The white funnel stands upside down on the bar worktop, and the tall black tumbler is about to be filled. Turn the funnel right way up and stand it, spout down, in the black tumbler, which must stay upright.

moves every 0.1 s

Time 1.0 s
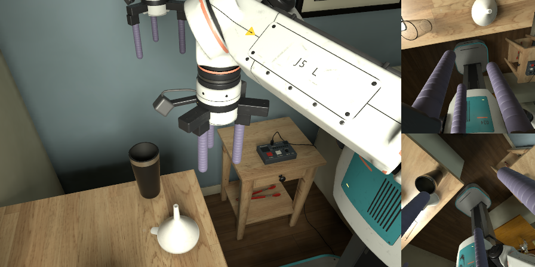C539 R474589451500600500474500597116e556567486 L508600354501600499468501595050e577556285

L472534520501496501500e472518518
L474536518501496501500e474519517
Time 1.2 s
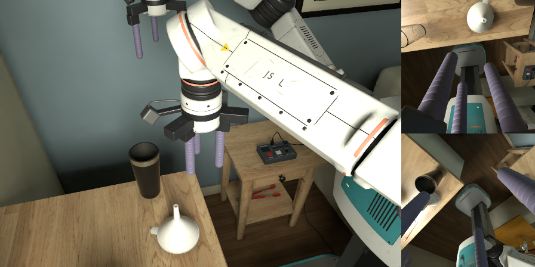C539 R474589451500600500474500597116e556567486 L502607359501600500465500594050e571559289

L475538517500496501500e476520517
L477540515500496501500e477521515
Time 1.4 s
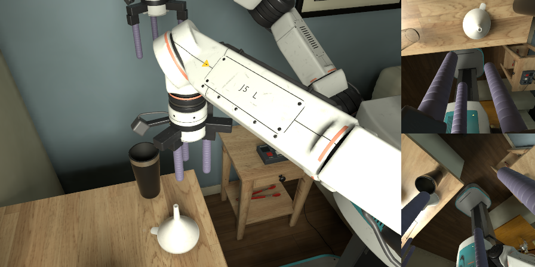C539 R474589451500600500474500597116e556567486 L496616363501600499463501593050e566563293

L480542514501496501500e479522512
L484543512501496501500e481523509
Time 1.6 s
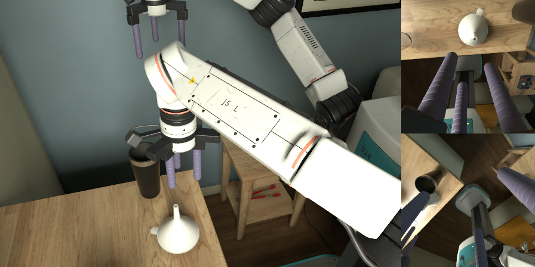C539 R474589451500600500474500597116e556567486 L491626366501600500460500592050e562568296

L487544509500497501500e482523507
L490540506500498501500e486520504
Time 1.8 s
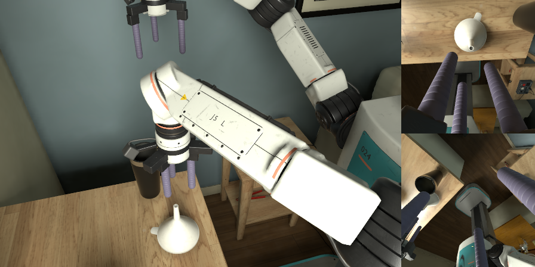C539 R474589451500600500474500597116e556567486 L488636368501600499458501591050e558572297

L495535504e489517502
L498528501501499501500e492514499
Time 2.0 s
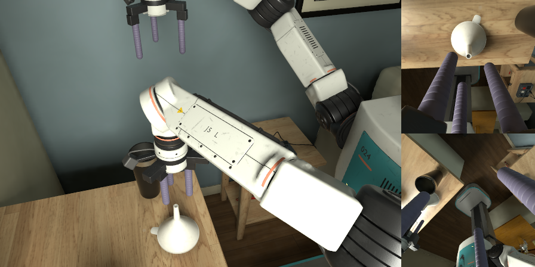C539 R474589451500600500474500597116e556567486 L487643369501600500458501591050e556576297

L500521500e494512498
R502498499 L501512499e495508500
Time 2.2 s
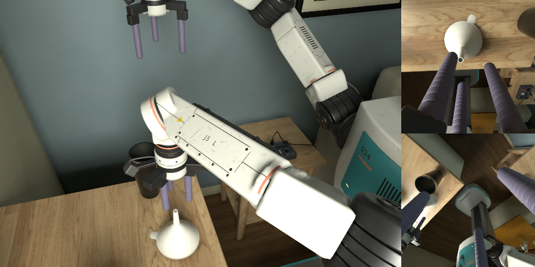C539 R474589451500600500474500597116e556567486 L487647369500600500457500590050e555578297

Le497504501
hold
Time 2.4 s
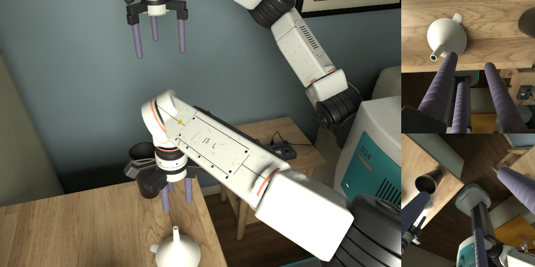C539 R474588451500600500474500597116e556567486 L487648369500600500457500590050e555578296

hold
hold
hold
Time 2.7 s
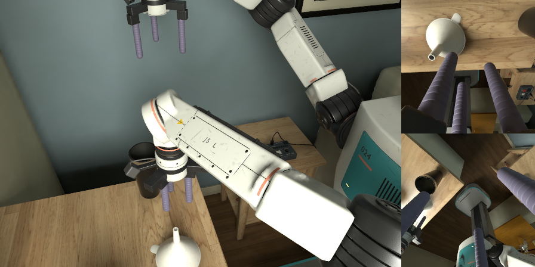C539 R474589451500600500474500597116e556567486 L487648369500600500457500590050e555578296

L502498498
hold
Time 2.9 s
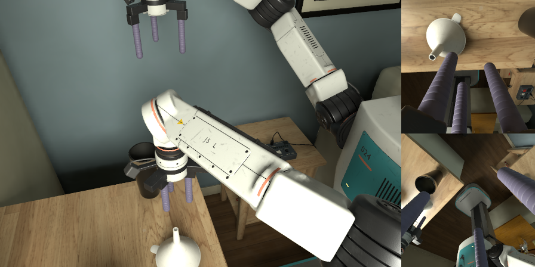C539 R474589451500600500474500597116e556567486 L487648368500600500457500590050e555578296

hold
L502499498
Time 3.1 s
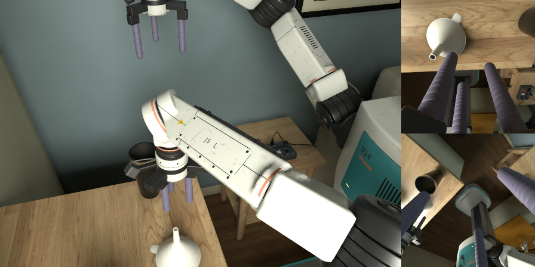C539 R474589451500600500474500597116e556567486 L487648368500600500457500590050e555578296

L502499492
L502499485500499500500
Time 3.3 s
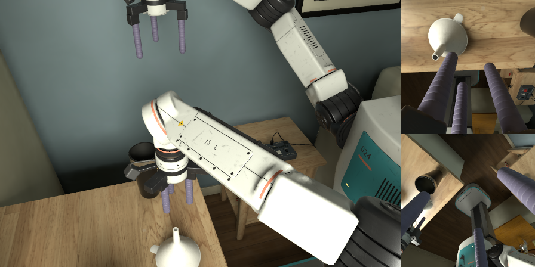C539 R474589451500600500474500597116e556567486 L487648366500600500457500590050e555578295

L502499477500498500500e503502485
L503502471500497500500e504503480
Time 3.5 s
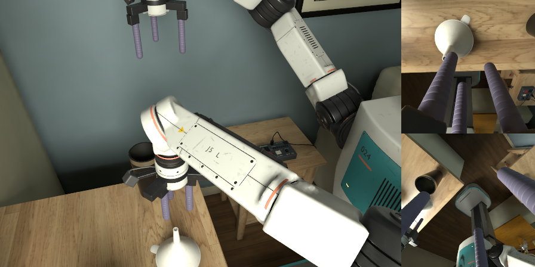C539 R474589451500600500474500597116e556567486 L488648361500600500455500589050e556578291

L503509471500495500500e503505480
L502517476499494500500e501507484
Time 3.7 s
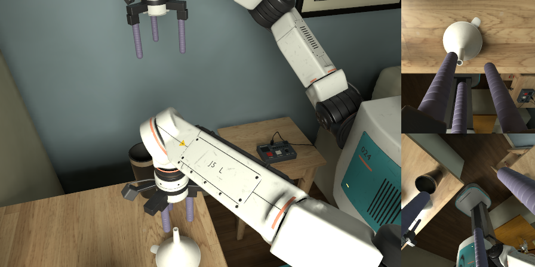C539 R474588451500600500474500597116e556567486 L488650355500600500452500587050e558578286

L502524485499496500500e497510491
L502526494500498500500e495512496
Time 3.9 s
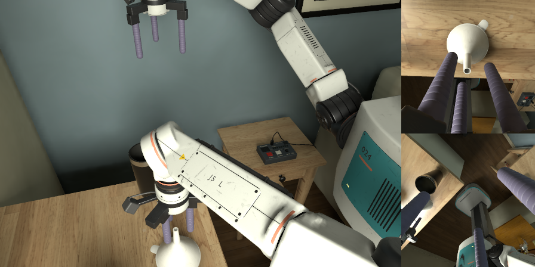C539 R474589451500600500474500597116e556567486 L488656352500600500449500586050e557580283

L501523498500499500500e494512498
L501518499e494511500
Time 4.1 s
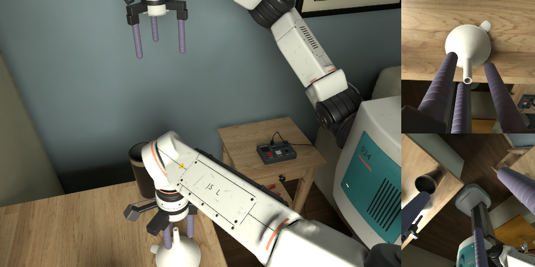C539 R474589451500600500474500597116e556567486 L488661352500600500449500586050e557582283

L502513499
L502508499
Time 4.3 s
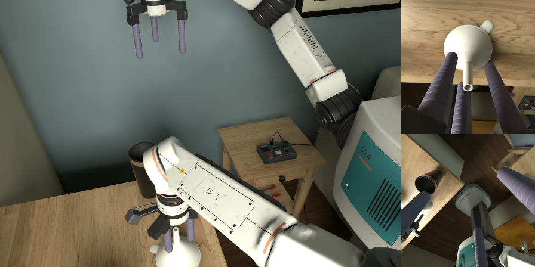C539 R474589451500600500474500597116e556567486 L488664352500600500449500586050e556584282

L501503499
hold
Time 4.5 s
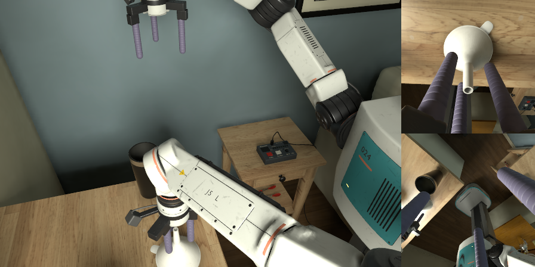C539 R474588451500600500474500597116e556567486 L488665352500600500449500586050e556584282

hold
L501499499500500500460
L501499499500500500460
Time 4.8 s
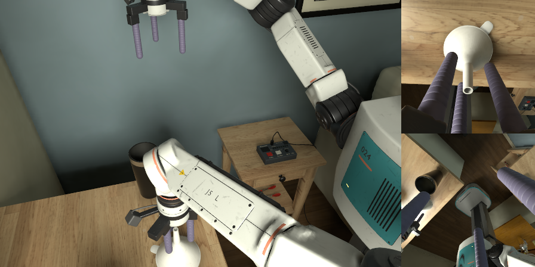C539 R474589451500600500474500597116e556567486 L488665352500600500449500586050e556584282

L502499499500500500460
L502499499500500500467
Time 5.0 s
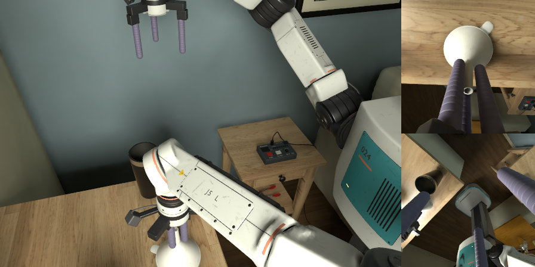C539 R474589451500600500474500597116e556567486 L488665352500600500449500586020e556584282

hold
hold
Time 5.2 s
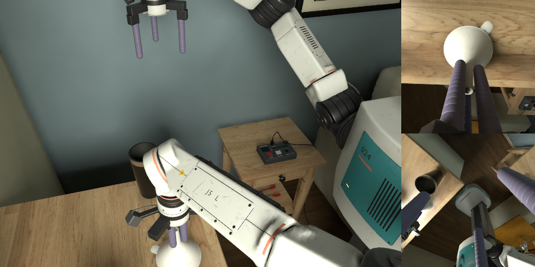C539 R474589451500600500474500597116e556567486 L488665352500600500449501586016e556584282

hold
hold
R495498491498499501500 L501490500
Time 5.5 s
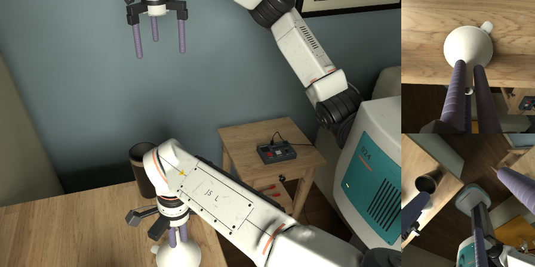C539 R474588451500600499474501596116e556567486 L488664352500600499449501586016e556584282

R488497483495499501500 L500479500
R484497477491498501500 L498467500502500501500e504492501
